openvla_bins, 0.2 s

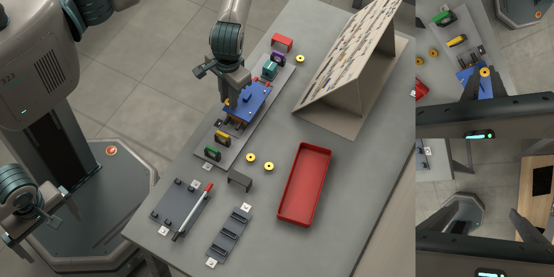R -357 225 1258, 5 51 86, -69 63 -34, 128. L 59 -103 1513, 6 51 86, -67 -62 41, 23. Base. Camera 2198, -5 -51 -86

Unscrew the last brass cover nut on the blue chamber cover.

128 128 128 128 128 128 255 128 128 128 128 128 127 25 128 128 128
